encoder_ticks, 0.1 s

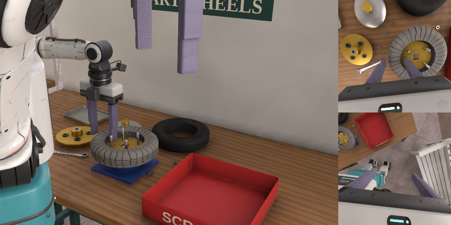R joints -2 138 47 93 148 -116 40, 280 -277 492, 0 0 -100, 0 -100 0, 128. L joints 72 72 -72 126 86 -94 85, 355 302 95, 0 0 -100, 53 -85 0, 64. Torso joints 361. Base. Camera 53 -747 620, 41 82 -39, 90 -44 1
2029,3620,2584,3102,3734,733,2501,128,2863,2867,1231,3485,3025,979,3019,64,361,0,0,2048

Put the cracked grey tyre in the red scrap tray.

2029,3620,2584,3103,3734,733,2501,128,2854,2867,1226,3485,3015,989,3019,24,361,0,0,2048
